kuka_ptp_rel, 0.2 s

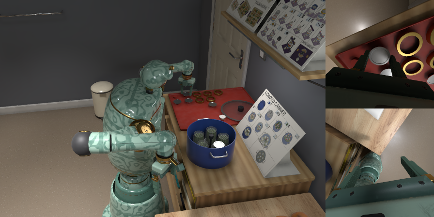R joints 66 136 -38 141 -87 101 -167, 229 -419 195, 0 0 -100, -48 -88 0, 110. L joints 131 116 -111 110 123 -122 108, 284 584 34, -1 -1 -100, 94 -34 0, 54. Torso joints 232. Base. Camera 319 -1267 1100, -9 83 -54, 99 10 -1

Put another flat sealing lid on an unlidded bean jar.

L: PTP_REL {A1 -4.46, A2 -1.59, A3 7.63, A4 0.61, A5 6.37, A6 -4.45, A7 3.99}
L: GRIP(52.0)
